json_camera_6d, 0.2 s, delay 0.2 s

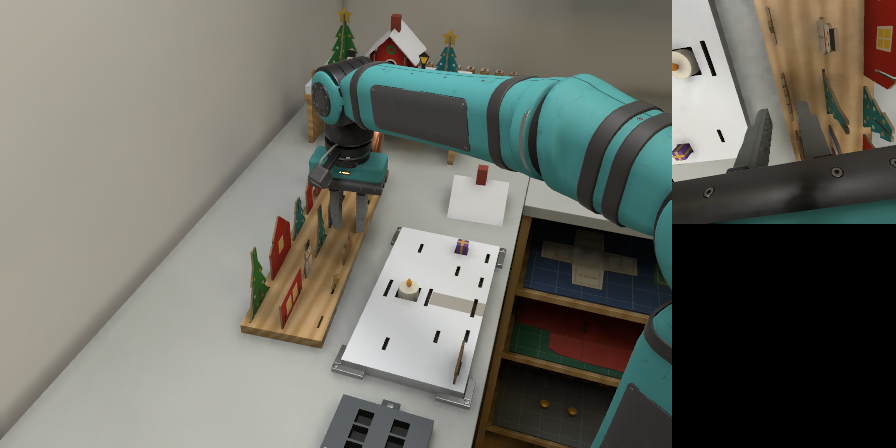R 21 -4 984, 2 80 60, -96 -14 23, 26. Camera 1497, -1 -80 -60
{"arm": {"position": [0.021, -0.004, 0.984], "rotation": [-0.266, 0.581, -0.769, -0.964, -0.144, 0.225], "gripper": 0.026}}

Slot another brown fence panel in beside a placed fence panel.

{"arm": {"position": [0.018, 0.005, 0.997], "rotation": [-0.265, 0.585, -0.767, -0.964, -0.146, 0.222], "gripper": 0.026}}
